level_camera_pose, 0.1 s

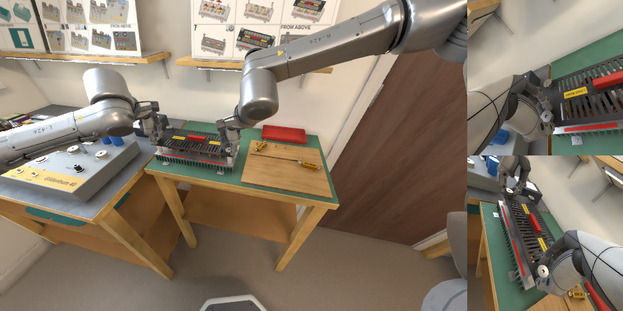R -13 324 407, 0 100 0, -46 0 89, 21, tips 16 33 134, 26 70 135, 6 69 135, -11 46 61. L -282 324 470, 0 100 0, 15 0 -99, 20, tips 16 -33 134, 26 -69 135, 6 -70 135, -11 -45 61. Base. Head -5 41. Camera 421, 0 65 76, 100 0 0
R497581352500600500454500589021t500500500i500500500m500500500r500500500 L430581367500600500515500401020t500500500i500500500m500500500r500500500 B500500500 E500500

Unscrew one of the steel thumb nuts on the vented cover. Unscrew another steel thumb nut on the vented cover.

R496580352500600500498500600021t500500499m500501500 L429580367499600500471500404021t500499500i500498500r500500499
